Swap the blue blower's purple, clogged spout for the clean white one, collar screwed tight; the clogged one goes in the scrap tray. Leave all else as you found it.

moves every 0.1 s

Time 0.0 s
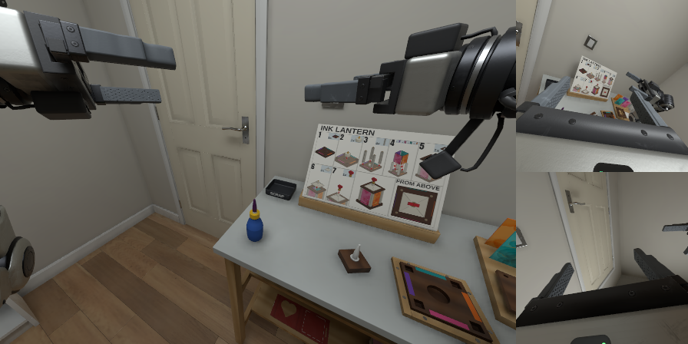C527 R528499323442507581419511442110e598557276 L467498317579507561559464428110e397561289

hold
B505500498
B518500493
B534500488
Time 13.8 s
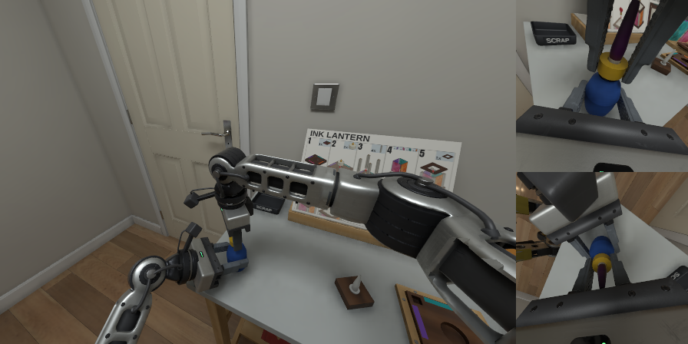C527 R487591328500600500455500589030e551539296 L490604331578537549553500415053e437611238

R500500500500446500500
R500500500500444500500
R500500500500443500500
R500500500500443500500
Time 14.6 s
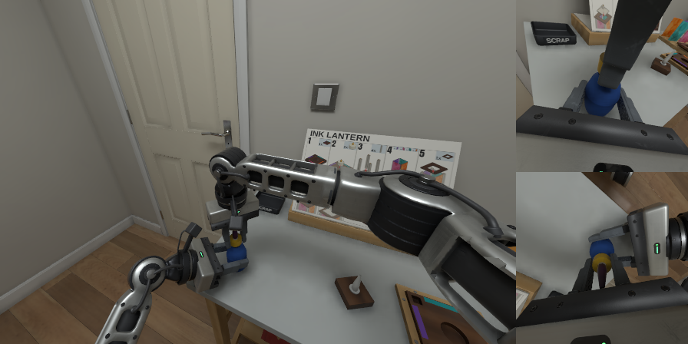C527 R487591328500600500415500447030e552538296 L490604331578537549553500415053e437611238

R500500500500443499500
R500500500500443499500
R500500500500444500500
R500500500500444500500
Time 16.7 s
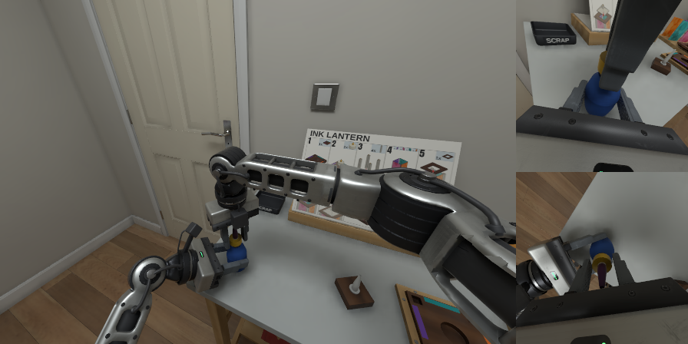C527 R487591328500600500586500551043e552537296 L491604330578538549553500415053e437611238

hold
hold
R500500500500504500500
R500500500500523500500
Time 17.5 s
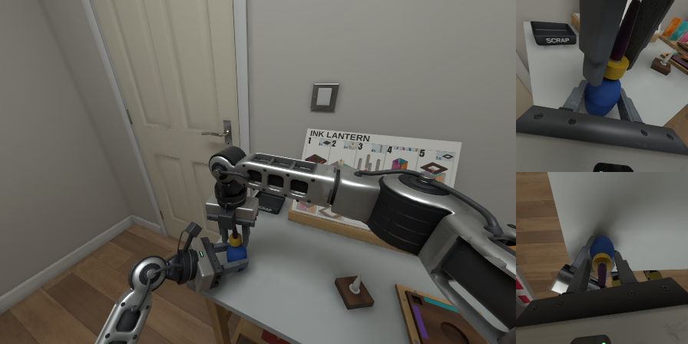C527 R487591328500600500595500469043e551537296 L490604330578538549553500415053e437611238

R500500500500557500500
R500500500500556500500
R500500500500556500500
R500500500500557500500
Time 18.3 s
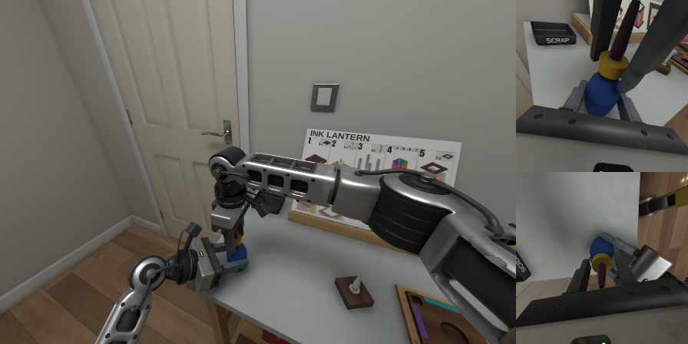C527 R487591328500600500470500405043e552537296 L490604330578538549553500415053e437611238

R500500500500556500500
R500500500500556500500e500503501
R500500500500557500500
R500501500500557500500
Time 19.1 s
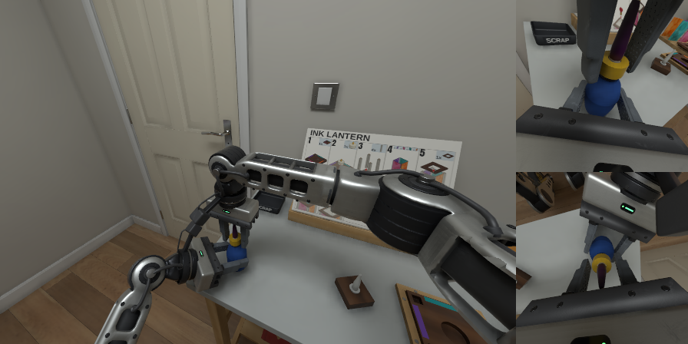C527 R485591326500600500412500548043e549539294 L488605328578538549553500415053e435612235

R500500500500557500500
R500500500500557500500e499503500
R500500500500553500500
R500500500500534500500
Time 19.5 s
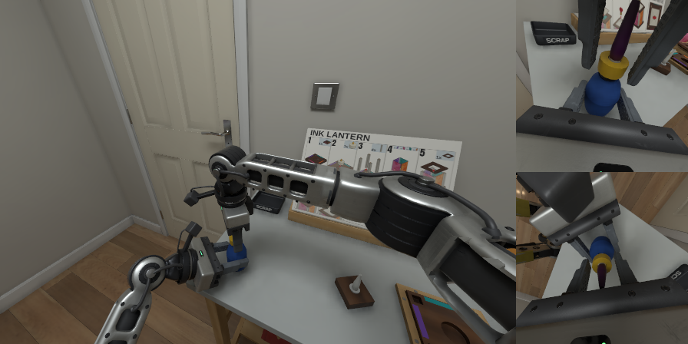C527 R485591326500600500471500596043e549539294 L488605328578538549553500415053e435612235

hold
hold
hold
R500500500500500500460
R500500500500500500460
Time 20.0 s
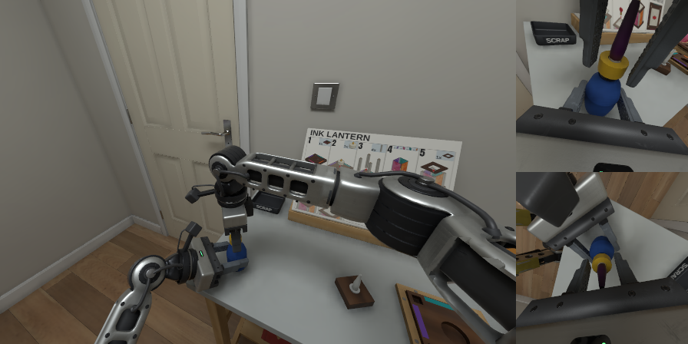C527 R485591326500600500476500597036e549539294 L488605328578538549553500415053e435612235

R500500500500500500464
hold
R500500500500487500500
R500500500500465500500
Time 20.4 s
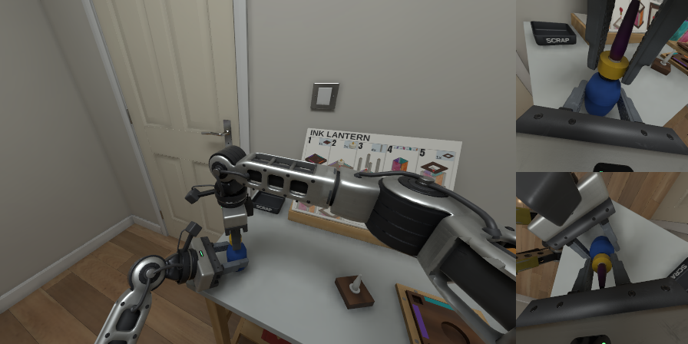C527 R485591326500600500474500597031e549539294 L488605328578538549553500415053e435612235

R500500500500449500500
R500500500500444500500
R500500500500444500500
R500500500500444500500
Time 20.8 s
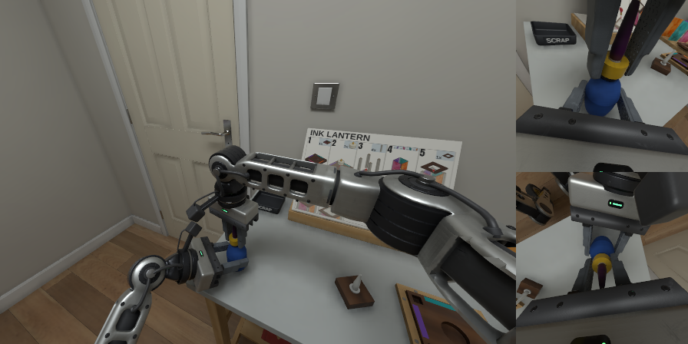C527 R485591326500600500411500546031e549539294 L488605328578537550553500416053e435612235

R500500500500443500500
R500500500500443500500
R500500500500443500500
R500500500500443500500
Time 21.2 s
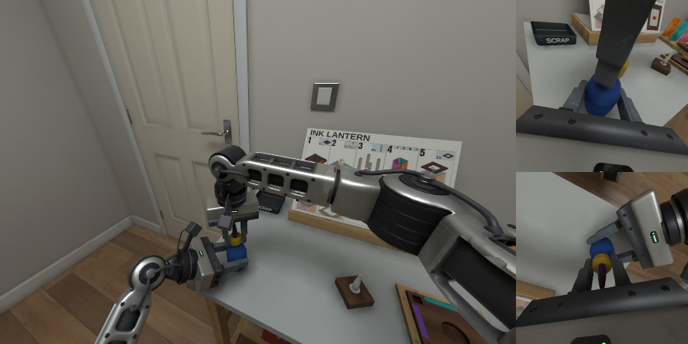C527 R485591326500600500406500465031e549538294 L488605328578537550553500416053e435612235

R500500500500443500500
R500500500500443500500
R500500500500443500500
R500500500500444500500
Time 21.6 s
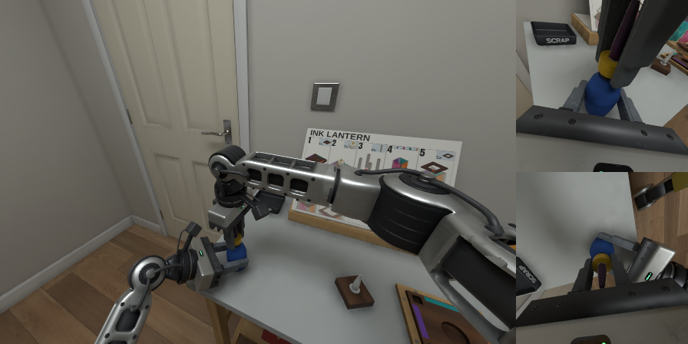C527 R485591326500600500463500407031e549538294 L488605328578537550553500416053e435612235

R500500500500444500500
R500500500500443500500
R500500500500443500500
R500500500500443500500
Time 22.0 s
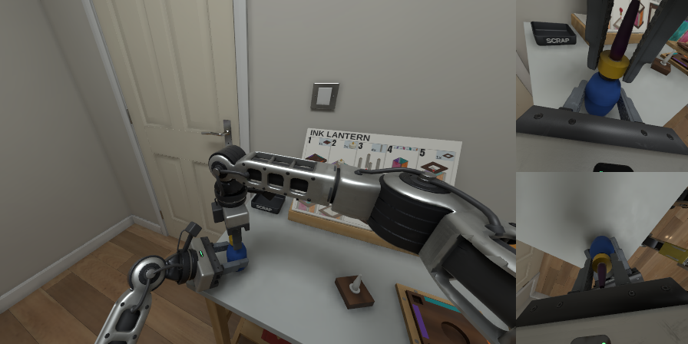C527 R485591326500600500544500410031e549538294 L488605328578537550553500415053e435612235

R500500500500443500500
R500500500500443500500
R500500500500443500500
R500500500500443500500
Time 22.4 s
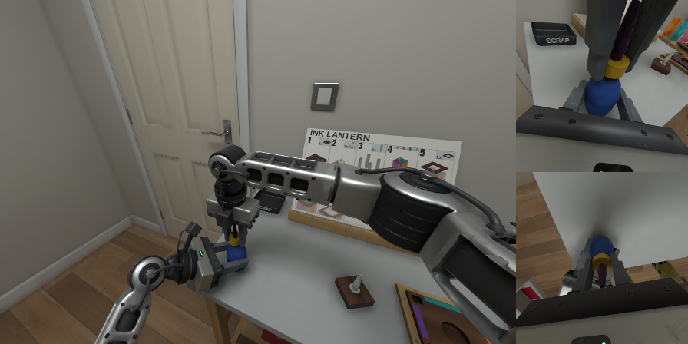C527 R485591326500600500596500472031e549538294 L488605328578537550553500415053e435612235

R500500500500443500500
R500500500500444500500
R500500500500456500500
R500500500500478500500
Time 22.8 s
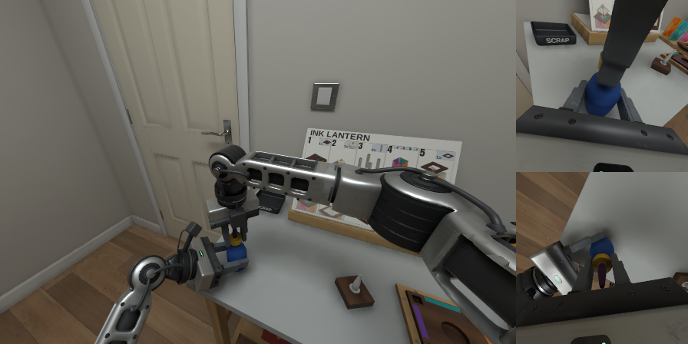C527 R485591326500600500589500546031e549537294 L488605328578538550553500415053e435612235

R500500500500494500500
hold
hold
R500500500500500500512
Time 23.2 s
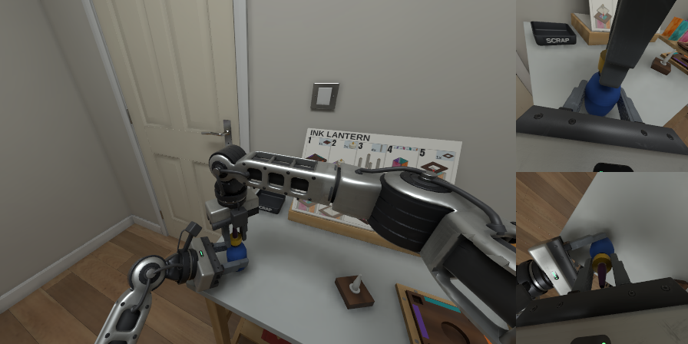C527 R485591326500600500586500551031e549537294 L488605328578538550553500415053e435612235

hold
hold
hold
R500500500500512500500
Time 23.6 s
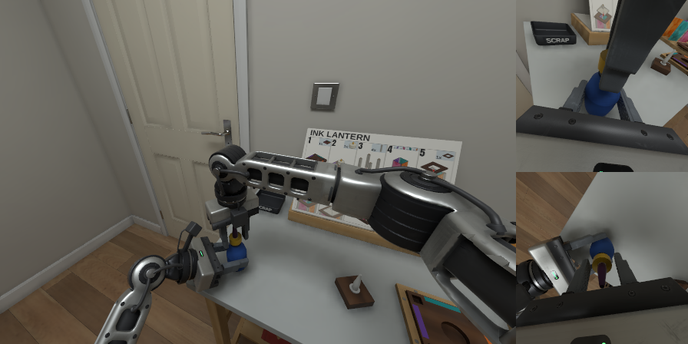C527 R485591326500600500586500551043e549537294 L488605328578538549553500415053e435612236

R500500500500535500500
R500500500500551500500
R500500500500556500500
R500500500500556500500
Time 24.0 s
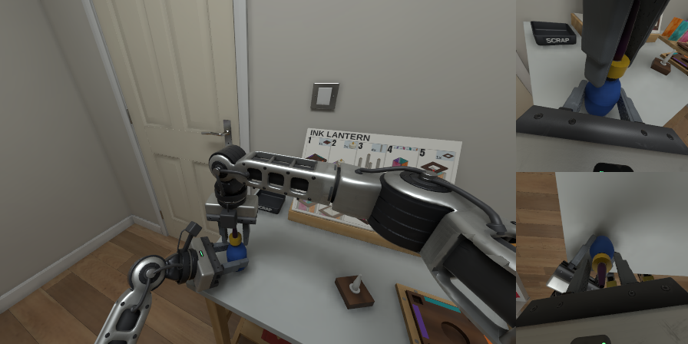C527 R485591326500600500598500480043e549537294 L488605328578538549553500415053e435612236

R500500500500557500500
R500500500500557500500
R500500500501557500500e500503501
R500500500501557500500
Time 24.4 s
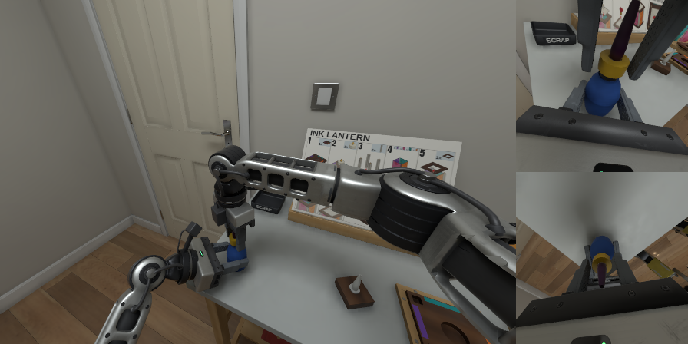C527 R485591326500600500550500414043e549538294 L488605328578538549553500415053e435612235

R500500500500557500500
R500501500500556500500
R500500500500556500500
R500500500500557500500
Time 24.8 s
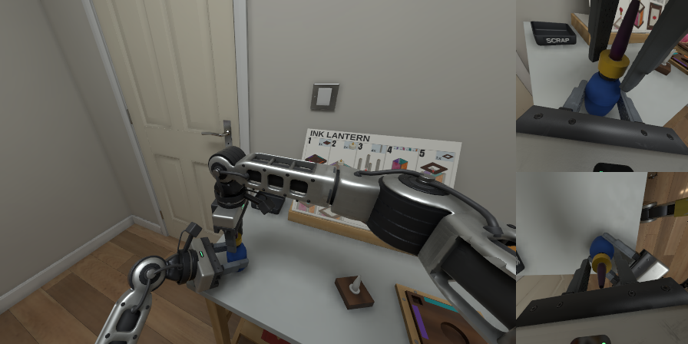C527 R487590328500600500480500402043e551537296 L490604331578538549553500415053e437611238

R500500500500557500500
R500500500500557500500
R500500500501556500500
R500500500501556500500
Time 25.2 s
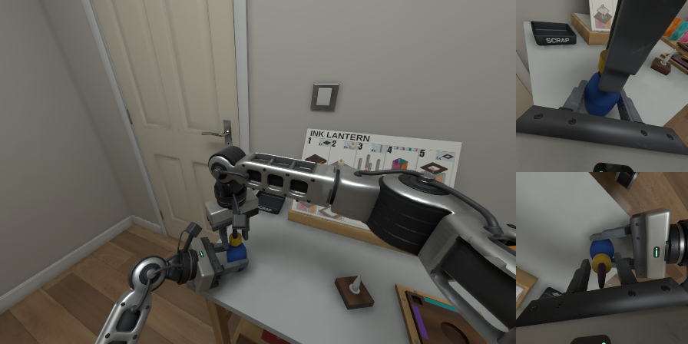C527 R487590328500600500409500458043e551537296 L490604330578538549553500415053e437611238

R500500500500557500500
R500500500500557500500
R500500500500557500500
R500500500500557500500e500504499
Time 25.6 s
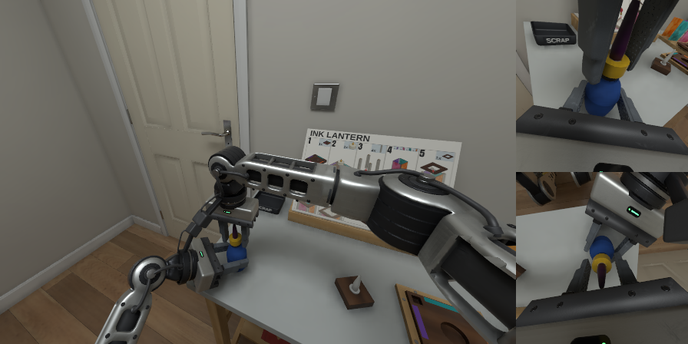C527 R487590328500600500408500539043e551537296 L490604330578538549553500415053e437611238

R500500500500557500500
R500500500500556500500
R500500500500556500500
R500500500500544500500
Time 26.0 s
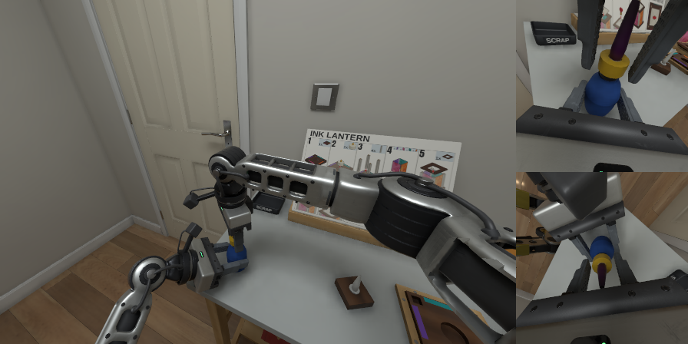C527 R487591328500600500465500594043e551539296 L491604331578538549553500415053e437611238

R500500500500522500500
R500500500500506500500
hold
hold
R500500500500500500460
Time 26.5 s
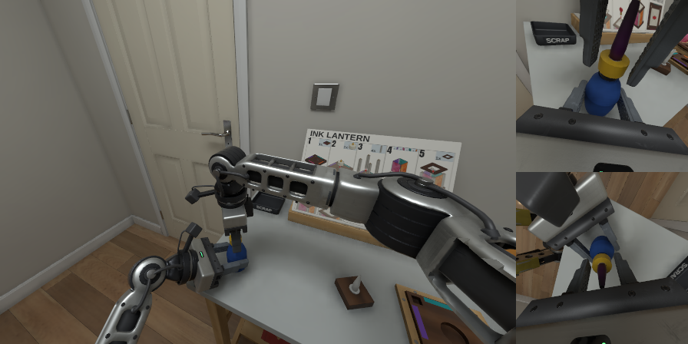C527 R487591328500600500476500597043e551539296 L490604330578538549553500415053e437611238

R500500500500500500460
R500500500500500500461
hold
R500500500500487500500
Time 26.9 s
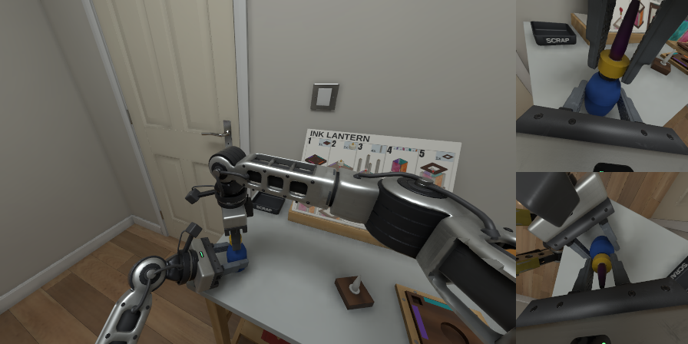C527 R487591328500600500476500597030e551539296 L490604330578538549553500415053e437611238

R500500500500465500500
R500500500500450500500
R500500500500444500500
R500500500500443500500
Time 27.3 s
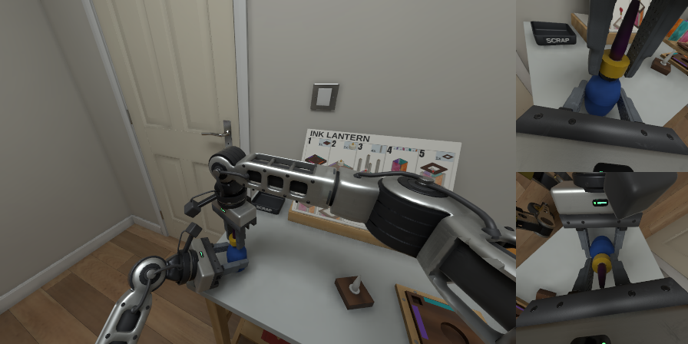C527 R487591328500600500423500564030e551538296 L490604331578537549553500415053e437611238

R500500500500443500500
R500500500500443500500
R500500500500443500500
R500500500500444500500
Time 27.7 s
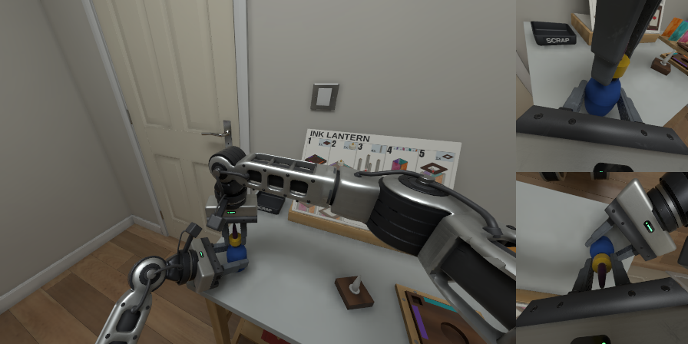C527 R487590328500600500401500485030e551538296 L490604331578537549553500415053e437611238

R500500500500444500500
R500500500500443500500
R500500500500443500500
R500500500500443500500
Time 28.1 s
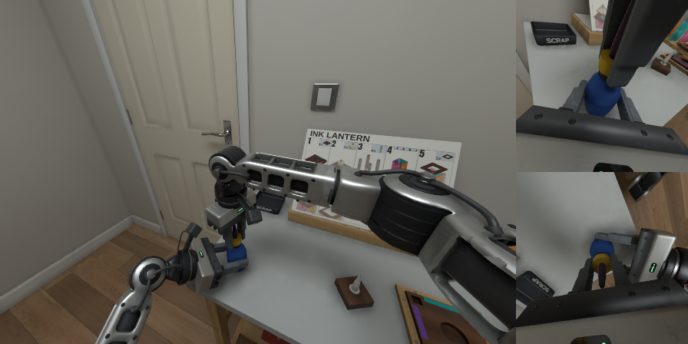C527 R487590328500600500436500423030e552537296 L490604330579537549553500415053e437611237

R500500500500443500500
R500500500500443500500
R500500500500443500500
R500500500500443500500
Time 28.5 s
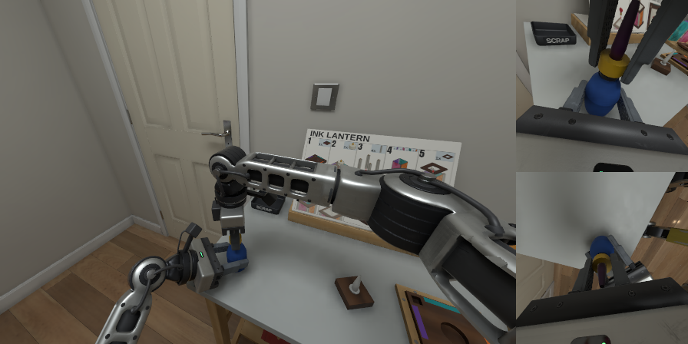C527 R487590328500600500524500403030e552537296 L490604330578537549553500415053e437611237

R500500500500443500500
R500500500500444500500
R500500500500444500500
R499500500500443500500
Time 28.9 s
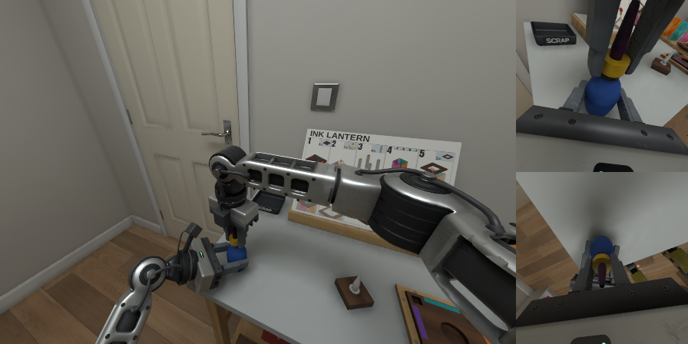C527 R487590328500600500588500452030e552537296 L490604330578537549553500415053e437611237

R500499500500443500500
R500498500500443500500
R500497500500443500500
R500498500500456500500
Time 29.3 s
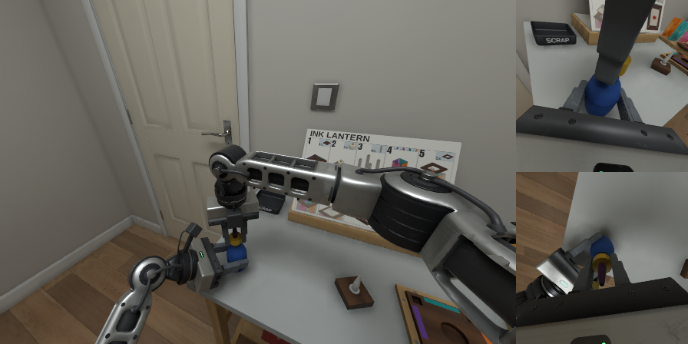C527 R487590328500600500594500534030e552536296 L490604330578538549553500415053e437611238

R500499500500478500500
hold
hold
R500493500 L500500500500500500521
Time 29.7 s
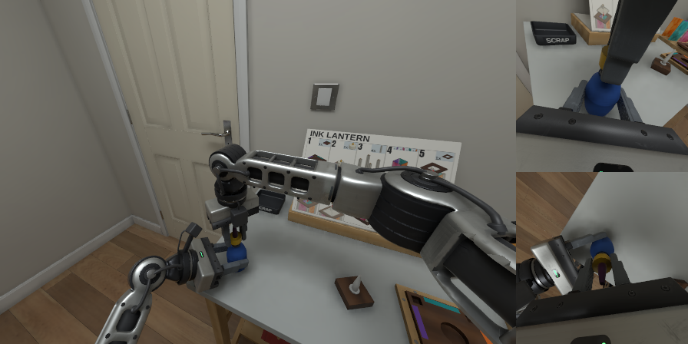C527 R487589328500600500586500551030e552536296 L490604330578538549553500415053e437611238

R500483500
R500470500
R501462500
R510458502500498499500
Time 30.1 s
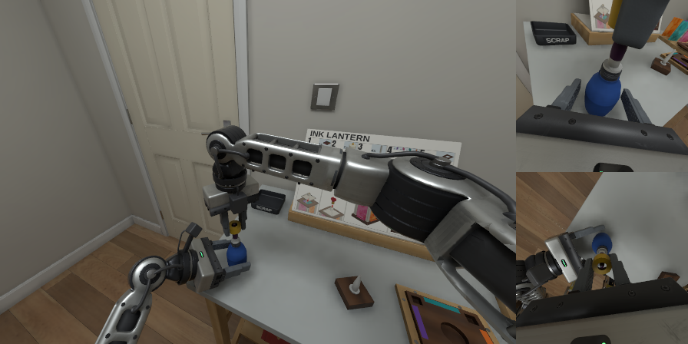C527 R487578328500600500586500551030e551530295 L490604330578538549553500415074e437611238

R522461504500495499500 L500499500
R537474506500494500500 L500493500499500503500
R548489507500495500500 L499484500497501506500
R553499508499495500500 L499474499495502509500
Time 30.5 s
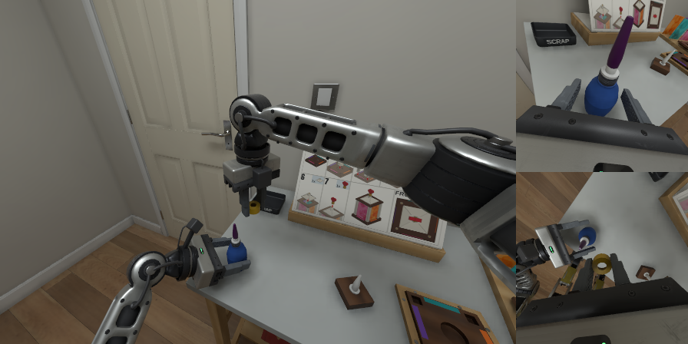C527 R501567331500600501582500557030e563525295 L490601330577542548553500415074e436611241

R551502508499495500500 L498467499493502511500
R545502507500496500500 L498469499493501510500
R537500506500497500500 L498475499495501508500e499492537
R526499504500498499500 L499483499497501506500
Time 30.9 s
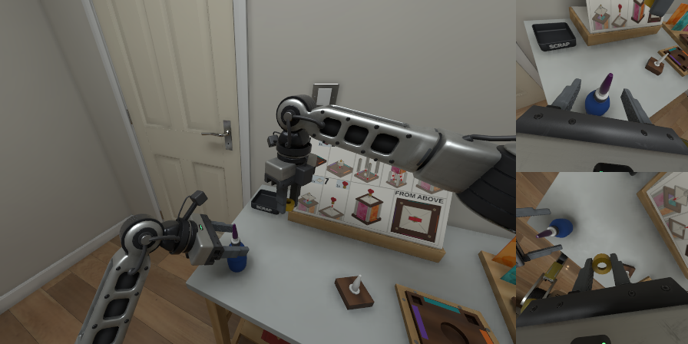C527 R521567334499600500578500562030e578526292 L489588330571556542551500414074e433608258

R516498502500498499500 L499490499498500504500
R507499501 L499496500
hold
hold
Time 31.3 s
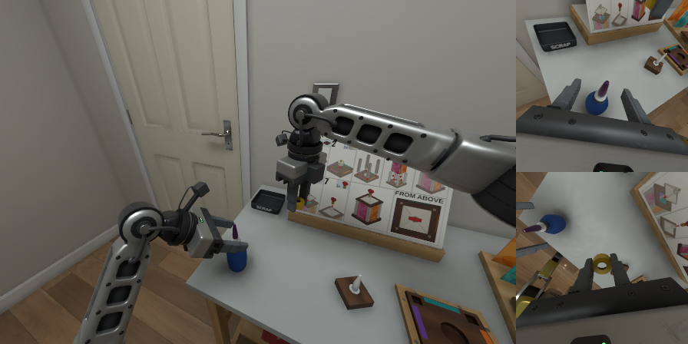C527 R525567334500600500577500564030e581526291 L489586330569559541551500414074e433607263

L500500500500501500460
L500500500500500500460
L500500500500500500460
L501500500500500500466
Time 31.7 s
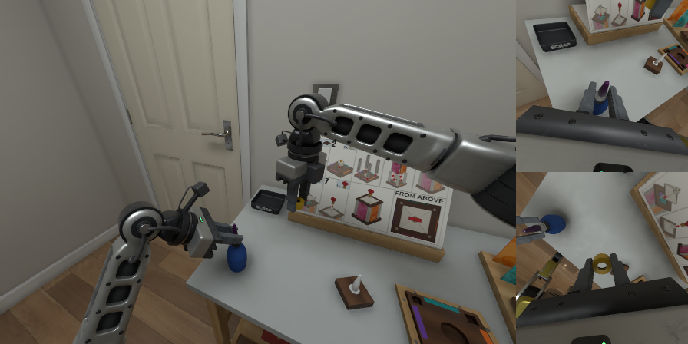C527 R525567334500600500577500563030e581526291 L489586330569559541551500414012e433607263

L500500500
hold
L500499500
L500492500
L501484502499500501500
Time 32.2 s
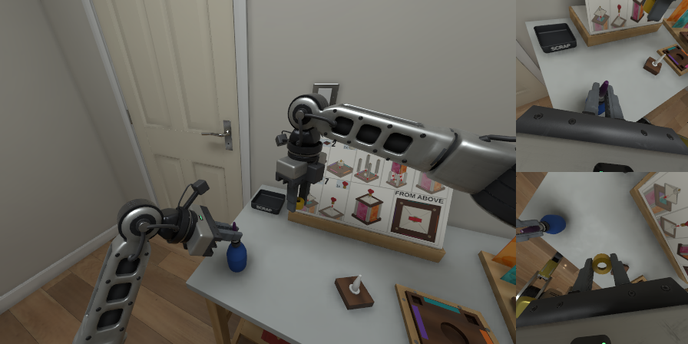C527 R525567334500600500577500563030e581526291 L489584330569559541551500414011e433607264

L504480512494499504500e496481541
L508481525490497508500e491468557
L512489539490495509500e488460557
L515499547492494508500e496463546
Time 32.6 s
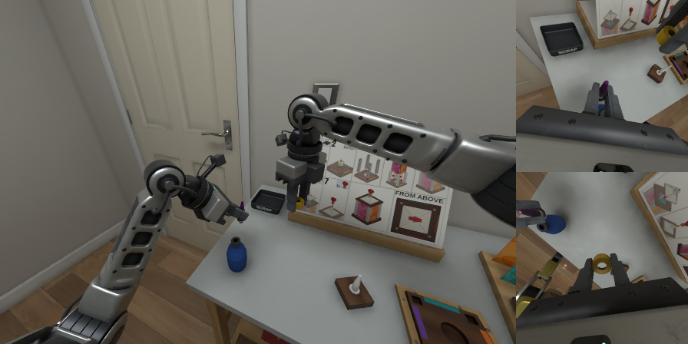C527 R525567334500600500577500563030e581526291 L493577342560572536555495417011e430595284

L516507551494494506500e510472535
L517510552495495505500e521477528
L518511552496494505500e526478524
L518511552498494505500e528477522
